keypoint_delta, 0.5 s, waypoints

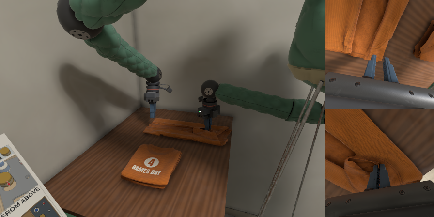R 215 477 885, 0 100 0, 85 0 53, 4. L -66 409 916, -5 97 -25, -17 -26 -95, 19. Base. Camera 501, -1 38 93, 100 4 0

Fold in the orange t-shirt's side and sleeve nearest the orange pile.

R506489501493500499501500503 L500500500 B500500500
